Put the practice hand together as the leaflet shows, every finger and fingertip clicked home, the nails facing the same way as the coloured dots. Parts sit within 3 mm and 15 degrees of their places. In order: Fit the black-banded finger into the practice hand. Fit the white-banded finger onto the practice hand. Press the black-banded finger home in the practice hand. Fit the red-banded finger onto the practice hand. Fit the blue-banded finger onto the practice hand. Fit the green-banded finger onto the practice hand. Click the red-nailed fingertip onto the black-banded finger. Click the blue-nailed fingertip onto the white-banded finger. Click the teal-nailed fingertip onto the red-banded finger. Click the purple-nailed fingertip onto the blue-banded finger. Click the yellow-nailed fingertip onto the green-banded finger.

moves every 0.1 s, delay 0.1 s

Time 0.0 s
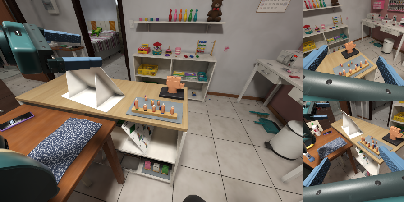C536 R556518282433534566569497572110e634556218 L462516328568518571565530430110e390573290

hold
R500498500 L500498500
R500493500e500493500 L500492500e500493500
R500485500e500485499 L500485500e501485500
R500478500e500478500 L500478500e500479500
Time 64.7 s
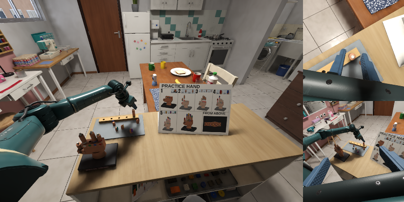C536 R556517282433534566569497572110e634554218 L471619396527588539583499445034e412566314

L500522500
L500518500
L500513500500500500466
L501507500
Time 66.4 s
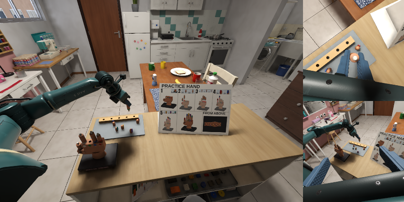C536 R556517282433534566569497572110e634554218 L466599380532588536574500433017e400560308

L482468444499516500500
L481469445499517500500
L478469446499517500500
L475468447499517500500
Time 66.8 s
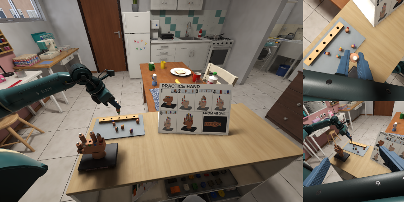C536 R556517282433534566569497572110e634554218 L459586358539588528558501418017e385551294

L472467450499517500500
L468468454499517500500
L462475459499516500500e484474448
L459488464499515499500e489478448
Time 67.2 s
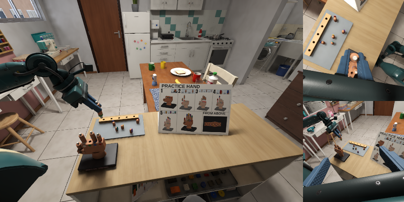C536 R556517282433534566569497572110e634554218 L447573338543588518537501407017e375539275

L467517473499513499500e494484459
L478543483500512500500e497492475
L489552491500509500500
L494547496500506500500
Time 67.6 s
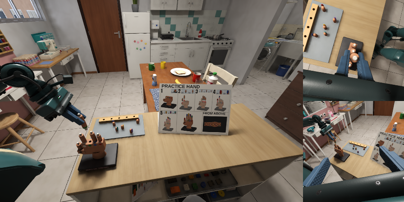C536 R556517282433534566569497572110e634554218 L435583328547588510519501402017e372532258

L497536498500503501500
L499525499
L500513500
hold
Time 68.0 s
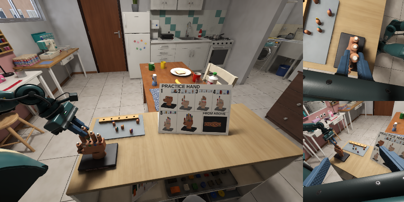C536 R556517282433534566569497572110e634554218 L434596327546588508516501401017e372532259

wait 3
L500500500
L500502500
L500504500
L500506500
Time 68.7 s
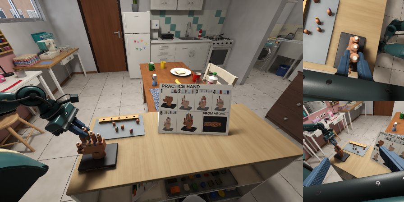C536 R556517282433534566569497572110e634554218 L434597327546588508516501401017e372532260

L500506500
L500506500
L500505500
L500505500
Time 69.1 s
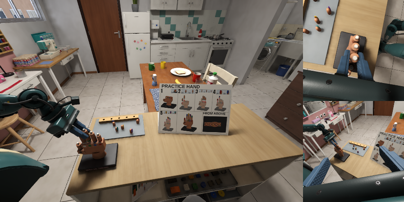C536 R556517282433534566569497572110e634554218 L434599327546588508516501401017e372533260

L500506500
L500506500
L500506500
L500506500
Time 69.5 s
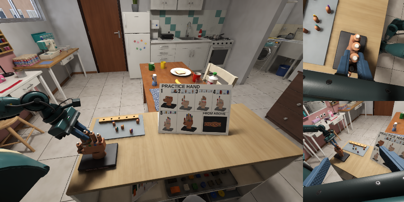C536 R556517282433534566569497572110e634554218 L434602327546588508516501401017e372533261

L500508500
L500510500
L500501501500500500500
L500500501500500500500
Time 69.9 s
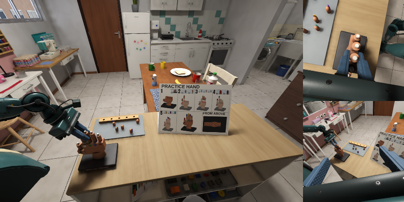C536 R556517282433534566569497572110e634555219 L434602328547588508516501401017e372533262

hold
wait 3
L500499500
hold
hold
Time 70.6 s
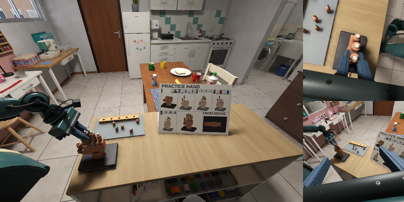C536 R556517282433534566569497572110e634554218 L434602327547588508516501401017e372533261

hold
L500498500500500500510
L500498500500500500509
hold
hold
